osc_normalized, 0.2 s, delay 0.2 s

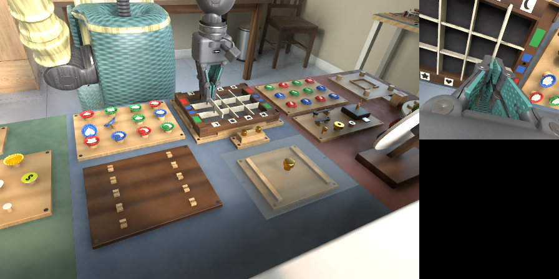R 483 121 54, -2 0 -100, 1 -100 0, 2. Camera 1049 -156 381, -70 37 -61, 41 91 7

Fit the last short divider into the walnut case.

[0.001, -0.001, -0.014, 0.001, 0.000, -0.007, 1.00]
